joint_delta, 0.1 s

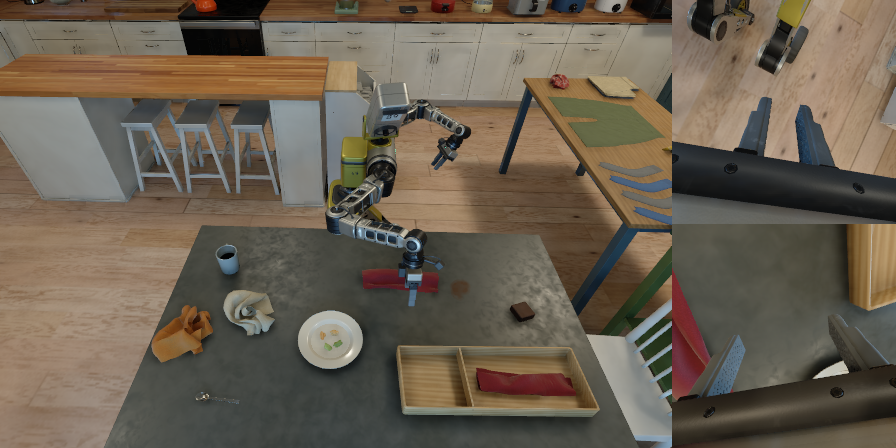R joints 83 126 -75 101 -96 93 -28, 143 -659 131, 1 -23 -97, 3 -97 23, 85. L joints 88 49 -88 105 117 -102 -104, 335 184 81, -49 -10 -87, -26 96 4, 26. Torso joints 269. Base. Camera -41 -1493 1210, -5 73 -68, 100 7 -1

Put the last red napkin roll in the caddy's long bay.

R513524500574535531555500 L502500501500502498501500 T499 B500500500
